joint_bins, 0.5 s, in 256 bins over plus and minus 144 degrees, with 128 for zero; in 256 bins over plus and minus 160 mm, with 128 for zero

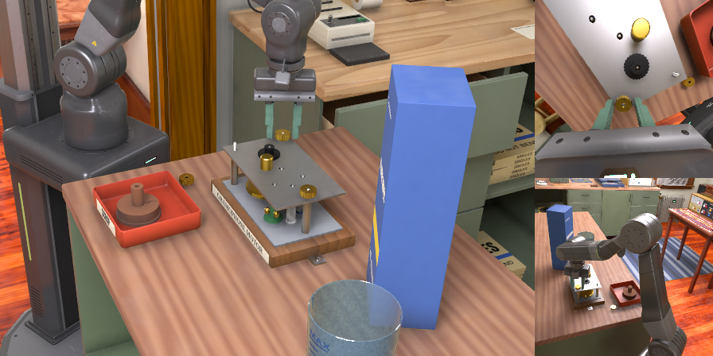R joints -12 30 81 0 68 -117, 555 43 123, 0 0 -100, -78 -63 0, 37. Torso joints 522. Base. Camera 1363 -1047 850, -52 68 -52, 78 63 3

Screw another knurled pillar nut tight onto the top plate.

128 128 128 128 128 109 1 128 128 128 128
